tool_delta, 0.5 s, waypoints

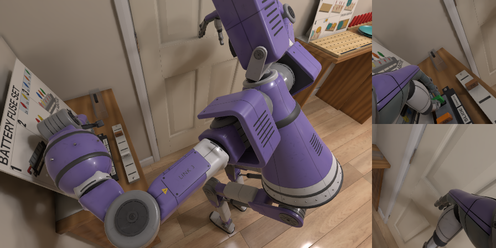R 115 366 845, 0 100 0, -77 0 63, 96, tips 15 -12 123, 21 106 124, 4 106 125, -13 107 122. L -343 524 398, -2 100 6, 46 6 -88, 4, tips 15 -37 124, 23 -56 126, 6 -57 125, -11 -43 56. Base. Camera 588, 0 75 66, 100 0 0

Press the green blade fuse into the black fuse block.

L500499508501500500496t502487496i499507498m499505497r500500500 B500500500
